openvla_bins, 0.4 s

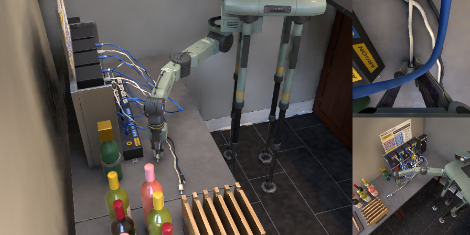R -77 153 1616, 2 81 59, 100 2 -7, 14. Base. Camera 1924, -3 -78 -62

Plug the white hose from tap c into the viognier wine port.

125 77 98 125 143 135 0 128 128 128
